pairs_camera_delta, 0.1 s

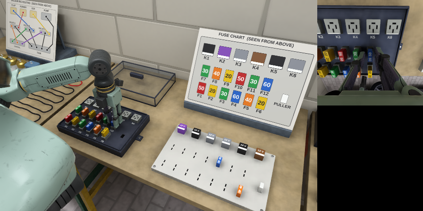R -171 54 903, 5 76 65, 89 27 -38, 26. Base. Camera 675, -5 -75 -65

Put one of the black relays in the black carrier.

position x=+0 y=-2 z=-2 rotation rx=+0.0 ry=+0.0 rz=-0.1 | base forward=+0 left=+0 turn_left=+0.0
